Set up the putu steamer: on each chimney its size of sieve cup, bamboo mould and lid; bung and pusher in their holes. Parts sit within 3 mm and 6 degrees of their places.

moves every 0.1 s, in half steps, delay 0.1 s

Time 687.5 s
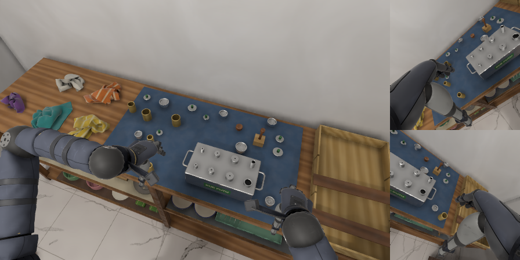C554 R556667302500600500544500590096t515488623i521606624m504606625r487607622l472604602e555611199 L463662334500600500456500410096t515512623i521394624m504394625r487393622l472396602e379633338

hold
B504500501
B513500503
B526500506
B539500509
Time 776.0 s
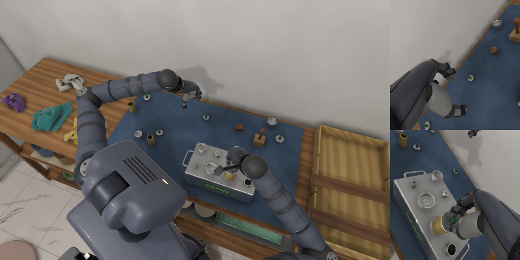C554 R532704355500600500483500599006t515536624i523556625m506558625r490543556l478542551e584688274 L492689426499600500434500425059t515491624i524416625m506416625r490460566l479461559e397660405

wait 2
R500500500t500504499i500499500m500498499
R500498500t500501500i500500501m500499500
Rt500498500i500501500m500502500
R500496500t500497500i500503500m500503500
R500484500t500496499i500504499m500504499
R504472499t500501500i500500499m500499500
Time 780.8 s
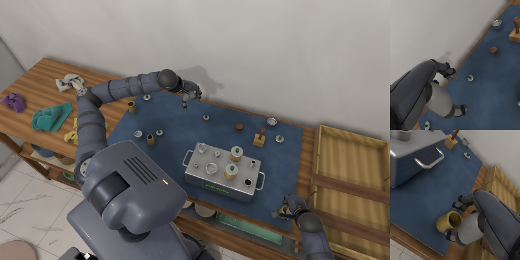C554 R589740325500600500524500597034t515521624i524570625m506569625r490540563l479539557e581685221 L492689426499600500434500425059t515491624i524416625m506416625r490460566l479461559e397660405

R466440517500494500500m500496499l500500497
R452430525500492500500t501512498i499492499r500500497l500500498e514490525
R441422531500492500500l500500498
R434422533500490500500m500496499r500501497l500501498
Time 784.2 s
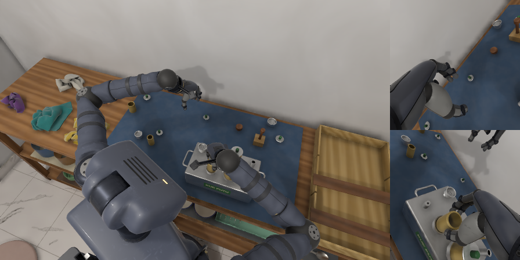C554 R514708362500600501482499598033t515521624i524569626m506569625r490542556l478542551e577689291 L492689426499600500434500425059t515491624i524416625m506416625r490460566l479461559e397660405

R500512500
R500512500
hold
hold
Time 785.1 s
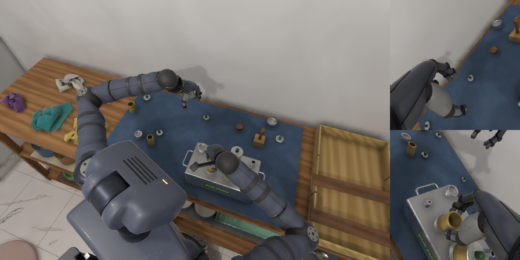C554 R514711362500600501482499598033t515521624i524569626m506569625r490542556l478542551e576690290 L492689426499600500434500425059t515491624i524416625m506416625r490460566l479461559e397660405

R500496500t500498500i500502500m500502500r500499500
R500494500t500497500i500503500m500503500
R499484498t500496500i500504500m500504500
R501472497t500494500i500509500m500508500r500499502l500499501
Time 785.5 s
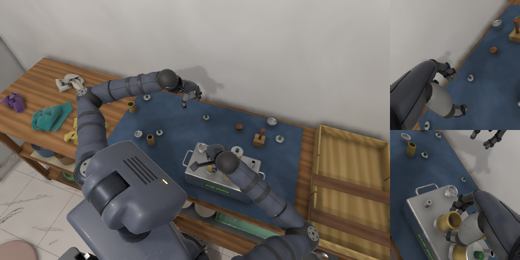C554 R514710362500600501482499598038t515519624i524572626m506571625r490542556l478542551e577690290 L492689426499600500434500425059t515491624i524416625m506416625r490460566l479461559e397660405

R509456495500504500500t500496500i499507500m500507500r500499506l500498505
R520442490500508500500r500499505l500498504
R545440477498512501500l501499506
R570446463498518501500r500500502
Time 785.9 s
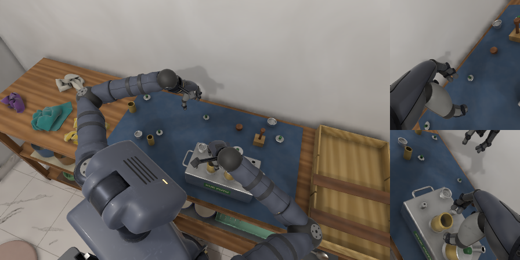C554 R516701361500600501485499599051t515514624i524580626m506579625r490540561l478540554e578685291 L492689426499600500434500425059t515491624i524416625m506416625r490460566l479461559e397660405

R583456454500524500500m500501501r500500502l501500504
R587466453499526498500r500500502l500500502
R588474454499528498500r500500502
R588478454500532500500r500500502
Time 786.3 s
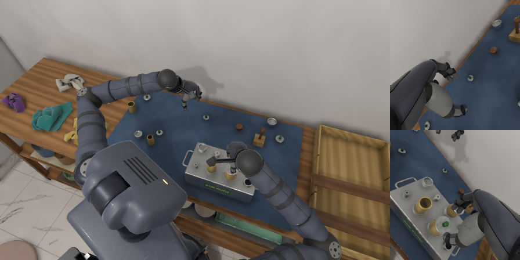C554 R533691352500600500502500600052t515513624i523580626m506580626r490540563l479539559e585680279 L492689426499600500434500425059t515491624i524416625m506416625r490460566l479461559e397660405

R589480452498532501500r500500502
R591484453498534501500
R591486453500534500500
R591488453499534498500
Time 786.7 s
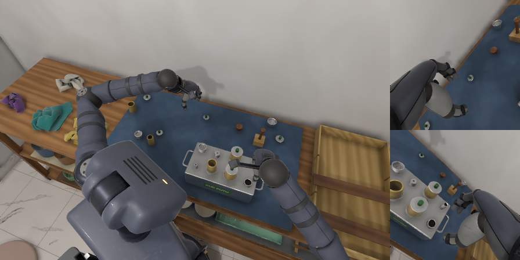C554 R552687342500600500527500596052t515513624i523580626m506580626r490540566l478539559e589677262 L492689426499600500434500425059t515491624i524416625m506416625r490460566l479461559e397660405

R591490453499534498500e502480426
R591492451500534500500
R591494451500532500500
R591498451497532499500
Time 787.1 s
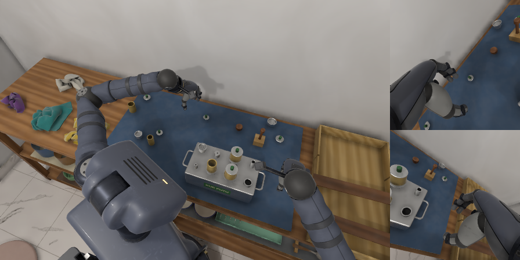C554 R572684331500600500550500586052t515513624i523580626m506580626r490540566l478539559e590673245 L492689426499600500434500425059t515491624i524416625m506416625r490460566l479461559e397660405

R591500453499530498500
R591502453500528500500
R586506455500524500500
R576508459499520498500
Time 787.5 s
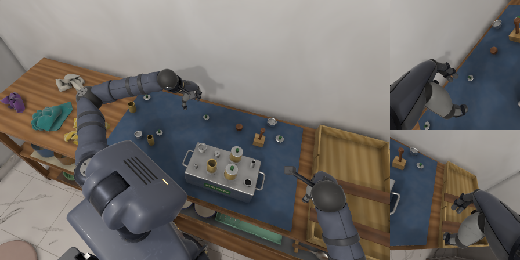C554 R593684321500600500569500573052t515513624i523580626m506580626r490540566l478539559e588671231 L492689426499600500434500425059t515491624i524416625m506416625r490460566l479461559e397660405

R562514466499514498500
R547518476500510500500
R527518486500506500500
R511516494
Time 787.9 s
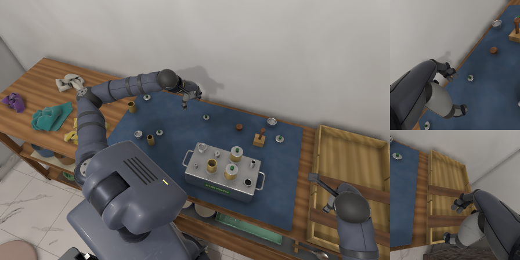C554 R607687313500600500577500564052t515513624i523580626m506580626r490540566l478539559e585670223 L492689426499600500434500425059t515491624i524416625m506416625r490460566l479461559e397660405

R502510499
hold
hold
R500500500
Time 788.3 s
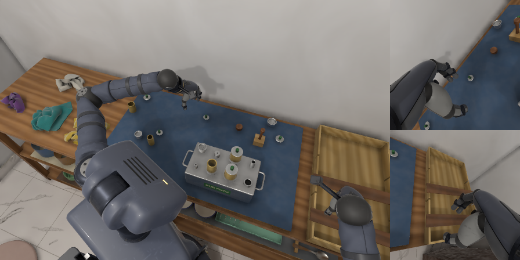C554 R608689313500600500577500563052t515513624i523580626m506580626r490540566l478539559e585670222 L492689426499600500434500425059t515491624i524416625m506416625r490460566l479461559e397660405

hold
B500500502
B500500510
B500500522
L496500501 B500500535
R497498503 B500500546
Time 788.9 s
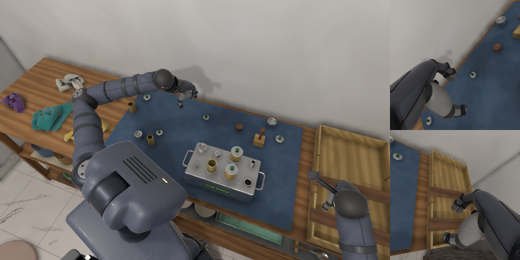C554 R607690319500600500574500567052t515513624i523580626m506580626r490540566l478539559e586670225 L486689427499600500438500422059t515491624i524416625m506416625r490460566l479461559e394660403

B500500555
R497500503 L496500501 B500500563
B500500570
B500500574
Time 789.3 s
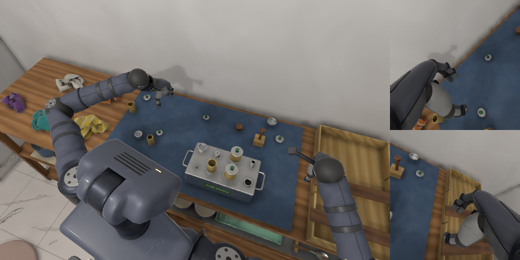C554 R596690346500600500562500579052t515513624i523580626m506580626r490540566l478539559e593670248 L458689431499600500452500412059t515491624i524416625m506416625r490460566l479461559e374660391

R498498501 B500500576
L499500498500498500500 B500500576
L499500498 B500500575
B500500571
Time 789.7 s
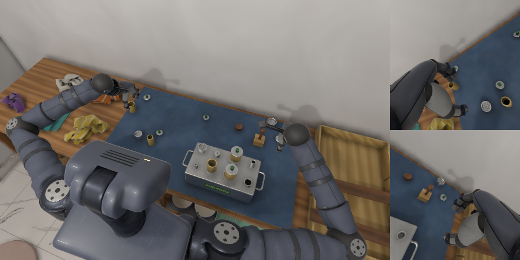C554 R576689377500600500542500591052t515513624i523580626m506580626r490540566l478539559e596670281 L422690427499600500475500403059t515491624i524416625m506416625r490460566l479461559e349660369

B500500565
B500500557
R502500499 L502500499 B500500548
R504500499 B500500537
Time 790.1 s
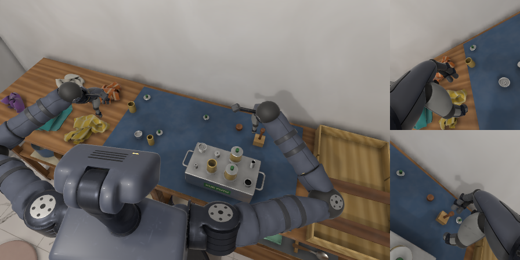C554 R555689398500600500524500597052t515513624i523580626m506580626r490540566l478539559e592670309 L394690418499600500494500400059t515491624i524416625m506416625r490460566l479461559e333660346

L504498500 B500500526
R503500497 B500500514
R503500497 L504498500500502500500
R504500499 L503500501
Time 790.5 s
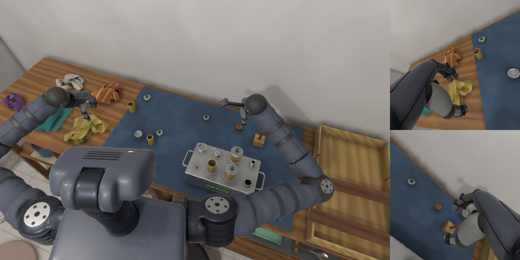C554 R547689404500600500517500599052t515513624i523580626m506580626r490540566l478539559e589670320 L385689414499600500500500400059t515491624i524416625m506416625r490460566l479461559e328660336

hold
hold
hold
R507496506t500496500i500504500m500504500
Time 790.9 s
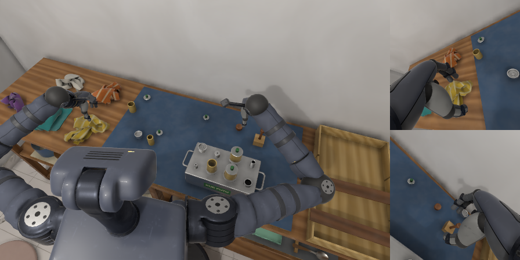C554 R548689404500600500517500599052t515513624i523580626m506580626r490540566l478539559e589670320 L385689414499600500499500400059t515491624i524416625m506416625r490460566l479461559e328660336

R518494515500502500500t500495500i500505500m500505500
R533508526500504500500i500505500
R548526537500504500500
R560542546500506500500
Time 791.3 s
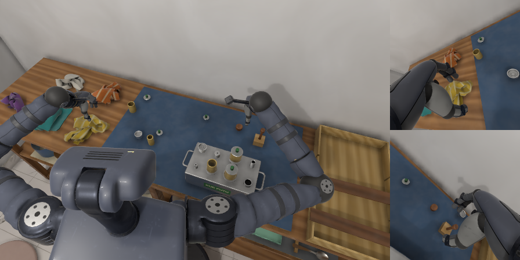C554 R553690408500600500519500598061t515509624i523585626m506585626r490540566l478539559e589670320 L385689414499600500499500400059t515491624i524416625m506416625r490460566l479461559e328660336

R566550552502510499500
R567556554502510499500
R566558552500512500500
R566560550502512499500
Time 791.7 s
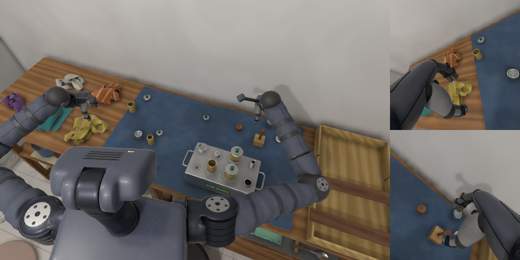C554 R567702419500600499526501597062t515509624i523585626m506585626r490540566l478539559e588674322 L385689414499600500499500400059t515491624i524416625m506416625r490460566l479461559e328660336

R564562551502512499500
R564562551502512499500
R564564551502512499500
R563566549501512497500
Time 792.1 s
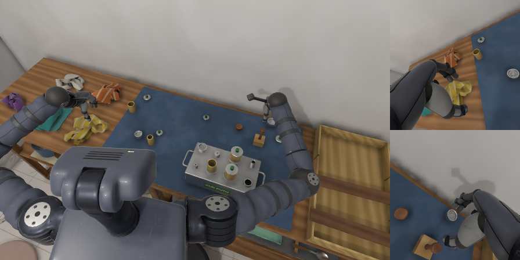C554 R582715430499600500534501594062t515509624i523585626m506585626r490540566l478539559e584679328 L385689414499600500499500400059t515491624i524416625m506416625r490460566l479461559e328660336

R561566548501512497500
R555564544502510499500
R546562538502508499500
R535554530502506499500
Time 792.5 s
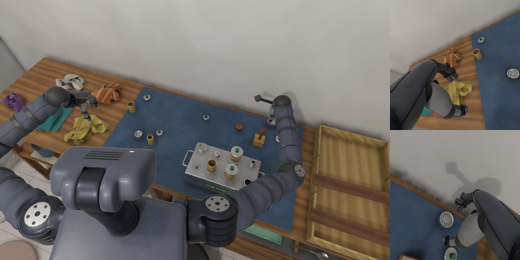C554 R594730440499600499541501591062t515509624i523585626m506585626r490540566l478539559e578684337 L385689414499600500499500400059t515491624i524416625m506416625r490460566l479461559e328660336

R523544521501504497500
R513528512
R504518505502502499500
hold
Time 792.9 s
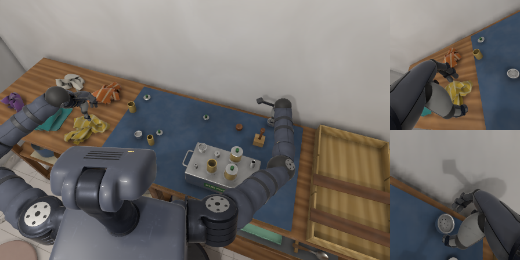C554 R599738444500600499543500590062t515509624i523585626m506585626r490540566l478539559e572686344 L385690414499600500499500400059t515491624i524416625m506416625r490460566l479461559e328660336

R500502500
hold
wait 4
R498500501
hold
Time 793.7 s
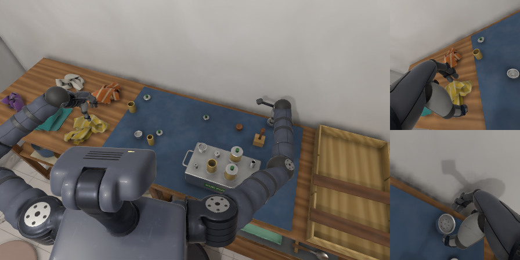C554 R599739444500600500544500590062t515509624i523585626m506585626r490540566l478539559e571687344 L385689414499600500499500400059t515491624i524416625m506416625r490460566l479461559e328660336

hold
hold
R499506498
R499516498t500502500i500497500m500498500
R499526498t500506500i500498500m500498499
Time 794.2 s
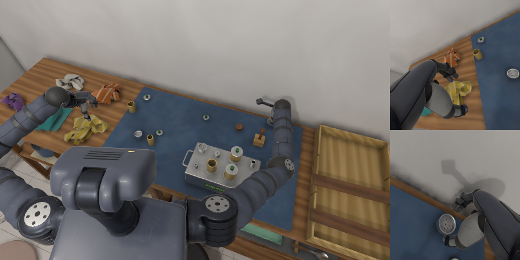C554 R599740444500600500544500590062t515509624i523585626m506585626r490540566l478539559e571687344 L385689414499600500499500400059t515491624i524416625m506416625r490460566l479461559e328660336

R502528499t500504500i500498500m500497500
R502524499t500505500i500495500m500495500
R500516500t500504500m500495500
Rt500504500i500495500m500495500
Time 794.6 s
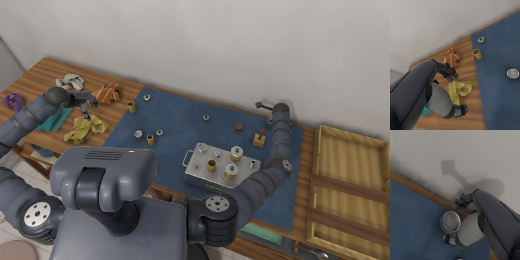C554 R599745444500600500544500590054t515513624i523582626m506582625r490540566l478539559e570689344 L385689414499600500499500400059t515491624i524416625m506416625r490460566l479461559e328660336

R499502498t500504500i500495500m500495500
R499502498t500504500i500495500m500495500
R500504500i500495500m500495500
Rt499500500i500499500m500499500
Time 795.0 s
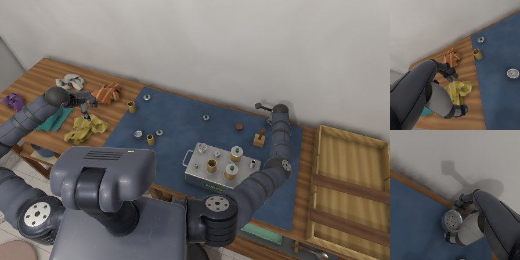C554 R599746444500600500544500590044t515517624i523576626m506576626r490540566l478539559e570690344 L385689414499600500499500400059t515491624i524416625m506416625r490460566l479461559e328660336

Rt500506499i500497499m500498499r500500499
Rt501512498i500495499m500495498r500500497l500500497
Rt501515498i499493499m500493498l501500497
R500498500r500500497
